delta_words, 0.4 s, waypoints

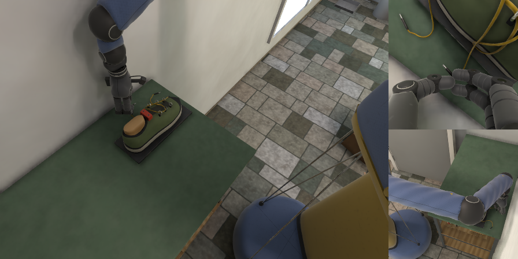R -219 750 577, 0 100 -1, 2 -1 -100, 0, tips 0 -8 157, 15 7 159, -15 7 159. Base. Camera 792, 4 84 54, 100 -5 0

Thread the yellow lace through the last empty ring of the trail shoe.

R right 10 up 50 near 10 cw 10t500501499i500498500 B500500499
